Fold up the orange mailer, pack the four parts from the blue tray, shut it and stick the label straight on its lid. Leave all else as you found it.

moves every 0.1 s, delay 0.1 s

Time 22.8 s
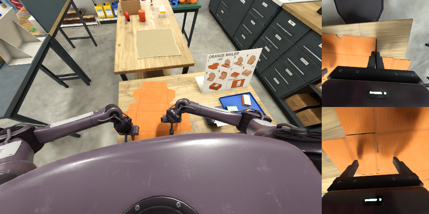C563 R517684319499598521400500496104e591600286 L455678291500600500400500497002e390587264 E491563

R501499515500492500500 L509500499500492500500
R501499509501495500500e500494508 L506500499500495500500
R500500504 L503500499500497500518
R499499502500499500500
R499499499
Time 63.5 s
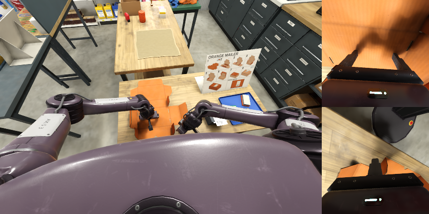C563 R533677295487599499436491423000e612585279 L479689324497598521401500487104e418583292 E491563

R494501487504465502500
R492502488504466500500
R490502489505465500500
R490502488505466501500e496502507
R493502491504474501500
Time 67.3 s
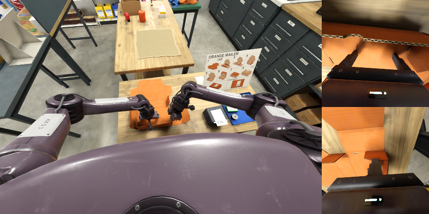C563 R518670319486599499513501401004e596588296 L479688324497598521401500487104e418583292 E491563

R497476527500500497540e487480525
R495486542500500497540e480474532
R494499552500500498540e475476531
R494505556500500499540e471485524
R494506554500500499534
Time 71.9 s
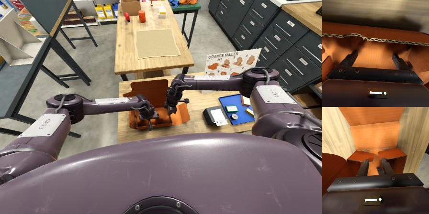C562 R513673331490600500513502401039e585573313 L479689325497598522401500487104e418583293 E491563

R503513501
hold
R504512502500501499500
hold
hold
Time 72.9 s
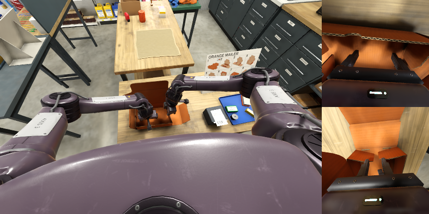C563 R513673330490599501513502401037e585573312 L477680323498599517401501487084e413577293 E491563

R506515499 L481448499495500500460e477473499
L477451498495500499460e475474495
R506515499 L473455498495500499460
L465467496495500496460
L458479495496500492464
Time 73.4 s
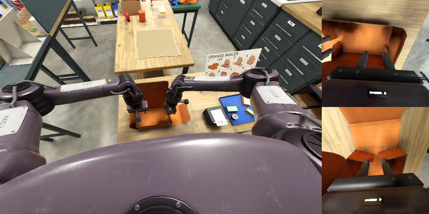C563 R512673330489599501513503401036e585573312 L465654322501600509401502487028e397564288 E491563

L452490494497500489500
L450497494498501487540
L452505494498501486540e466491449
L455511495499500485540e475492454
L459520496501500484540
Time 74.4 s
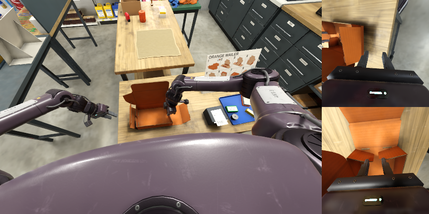C563 R513673330489599502513503401037e586573312 L423663317548587506413548489040e374562252 E491563

L520527503502500485500
L528527504502500483500
L536518505502500486500
L540508505502499491500
L539501505501499496500e507509508
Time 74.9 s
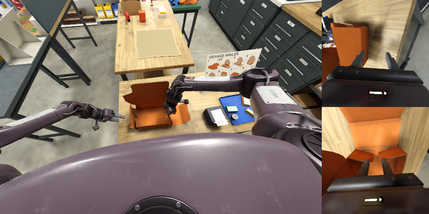C563 R513673330489599501513503401037e586573312 L437675318570571509430570491062e379573257 E491563

L536497504
L533495505500500500500
L531496504
L528495504499500503500
L524494504499500507500
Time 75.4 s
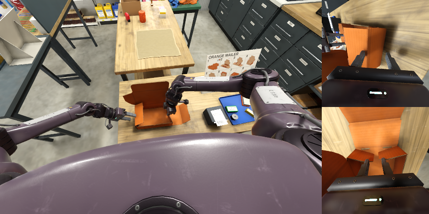C563 R513674330489599501513503401037e586574312 L455674320571570509431572491062e382576261 E491563

L519497503498500514500
L513501501497500521500
L508504501497500526500e514495529
L505507501497500528500
L503508505502499526500
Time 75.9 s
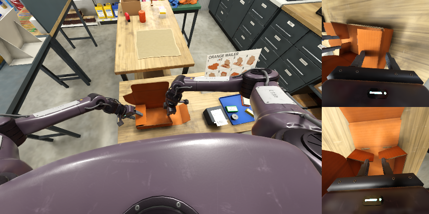C563 R513673330489599502513503401037e586574312 L462673321544590506411544488062e388574273 E491563

L502507508508498523500
L499506512515497518500
L498505516521497515500
L498505516524497514500e505507501
L499503517524497513482e507506504
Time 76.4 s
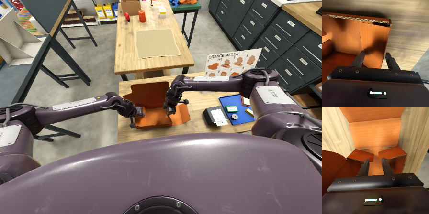C563 R512673330489599502513503401037e585574312 L462676327509594532401513490062e393577278 E491563

L498503515521497511500e508504506
L496505511517497509468e509502508
L493507506510498506500
L492509502504499503460
L492509500501500501460
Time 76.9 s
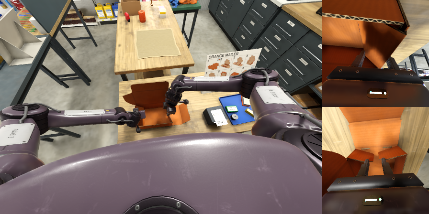C563 R512673330489599501513503401037e585574312 L459679333493581558401501487047e396578280 E491563

L492509499500500500460
L493508499500500500500
L497508499
hold
hold
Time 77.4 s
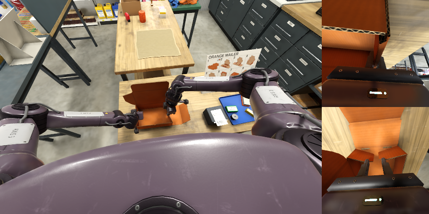C562 R512673331489599502513503401037e585574313 L456681333493580559401501487009e396578280 E491563

L499507500
L499509499
L499510499
L499511499
L499512499
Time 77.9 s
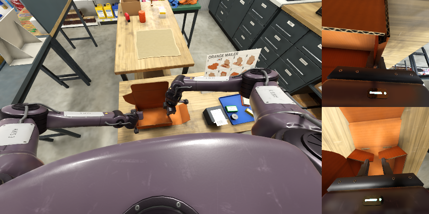C562 R512673331489599502513503401036e585574313 L456681333493580559401500487008e395578281 E491563

hold
hold
hold
hold
L499512499499500500508
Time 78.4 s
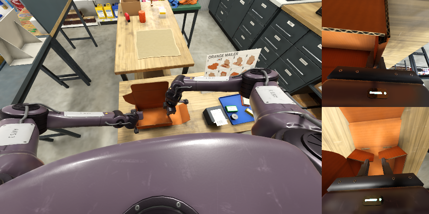C562 R512673331489599502513503401036e585574313 L455681333493580559401500487008e395578281 E491563

L499513499
L499514499
L499517499
L499516500498500500508
L499512500
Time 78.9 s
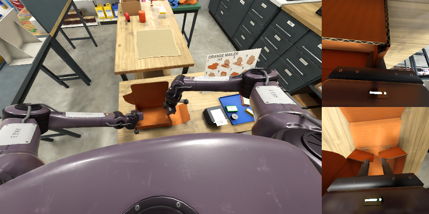C562 R512673331489599502513503401036e585574313 L456684333493581559401500487009e396579281 E491563

L499513500
L499514501
L499513501
R508512499
R508508499
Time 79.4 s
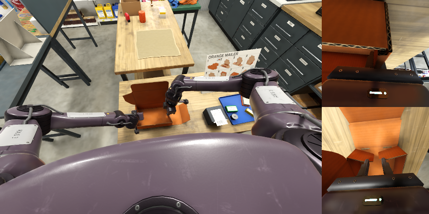C562 R512673331489599502513503401037e585574313 L456685333493582557401500487010e397580281 E491563

R508501499 L498512501
R508493499499501498525
R507484499499503498500
R505477499499507499500e507488501
R510481501500516499500e510491498
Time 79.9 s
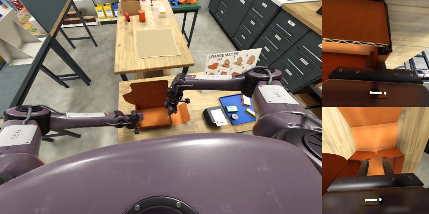C563 R514668330491600501509502400045e587570312 L455685331493582556401500487010e395580279 E491563

R517489502500526498500e513495495
R520494501499531498500
R522496502499533499500
R523497502499534499500 L499510502
R523497501499535498500 L499508502
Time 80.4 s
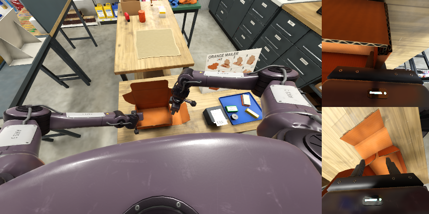C563 R525663331495600504457501410062e595569307 L455685332493582556401500487010e396580279 E491563

R525498502499534498500 L498506502e506499506
R530499503499533498500 L498504502
R539502504498531499500
R547505505498529500500 L499504502
R551508507498528500500
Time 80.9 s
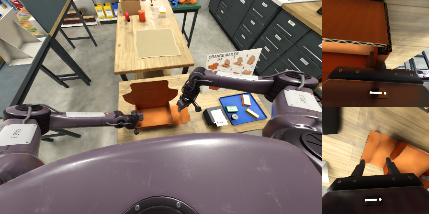C563 R543662332500600502412501452062e606568298 L455685331493582556401500487010e396579279 E491563

R549511508499526500500e520492481
R538521506499519500500
R526531504499512500500
R513531501
R504524500500501500500
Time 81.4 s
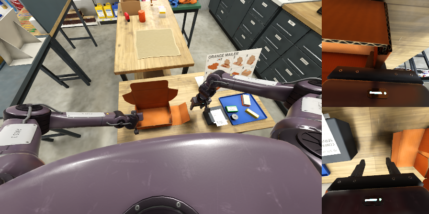C563 R564674335500600500401500487062e611568292 L455685331493582557401500487009e396579279 E491563

R500513499
hold
R499499500
hold
hold
hold
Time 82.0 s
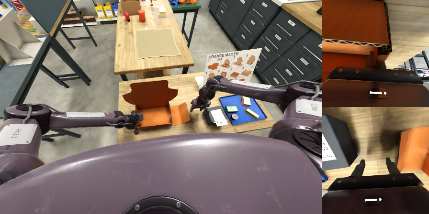C563 R564678335500600500401500487062e610570292 L455685331493582557401500487009e396579279 E491563

hold
R498499499
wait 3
R498509499 L499504501502500500490
R497518499
R494521499
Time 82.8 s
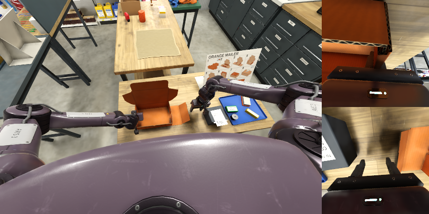C563 R564681335500600500401500487062e609572293 L455685331493582557401500487009e396579279 E491563

R490519498
R483509497
R478500497e490504509
R475498497e489503510
R477502496
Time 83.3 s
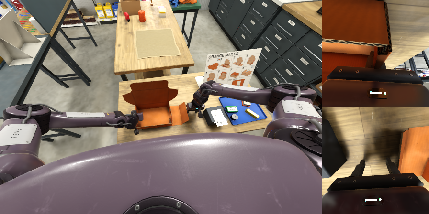C563 R556687334500600500401500487062e604575297 L455685331493582557401500487009e396579279 E491563

R480505497
R484505498
R488503498
R491501498
R494498497500500501500
